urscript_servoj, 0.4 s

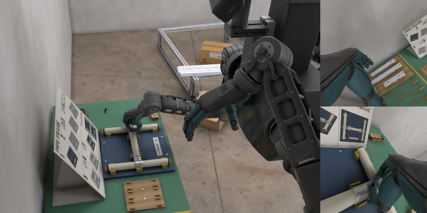R joints -12 19 3 122 -10 -87 52, 426 -389 797, -1 0 -100, 66 -75 0, 2, tips 17 33 107, 18 57 108, 7 44 65, -10 42 58. L joints 120 71 -56 135 108 -110 66, 293 246 1296, 0 0 -100, -100 0 0, 96, tips 15 12 123, 21 -106 124, 4 -106 125, -13 -107 122. Torso joints 338. Base. Camera 544 908 1848, -15 -80 -58, -99 17 2
servoj([-0.2078, 0.3316, 0.0519, 2.1251, -0.1757, -1.5261, 0.9111]) # right
rq_move(249) # right
set_thumb([0.017, 0.033, 0.107]) # right
set_index([0.018, 0.057, 0.108]) # right
set_middle([0.007, 0.044, 0.065]) # right
set_ring([-0.010, 0.042, 0.058]) # right
servoj([2.0888, 1.2458, -0.9720, 2.3565, 1.8916, -1.9278, 1.1584]) # left
rq_move(0) # left
set_thumb([0.015, 0.012, 0.123]) # left
set_index([0.021, -0.106, 0.124]) # left
set_middle([0.004, -0.106, 0.125]) # left
set_ring([-0.013, -0.107, 0.122]) # left
set_torso([0.338])
set_base([0.000, 0.000, 0.0000])

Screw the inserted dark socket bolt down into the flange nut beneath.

servoj([-0.3848, 0.7500, 0.1539, 2.0796, 0.6560, -1.0309, 0.1579]) # right
rq_move(244) # right
set_thumb([0.017, 0.033, 0.106]) # right
set_index([0.018, 0.061, 0.108]) # right
set_middle([0.007, 0.044, 0.070]) # right
set_ring([-0.010, 0.041, 0.062]) # right
servoj([2.0888, 1.2457, -0.9723, 2.3564, 1.8906, -1.9281, 1.1577]) # left
set_base([0.000, 0.000, 0.0002])
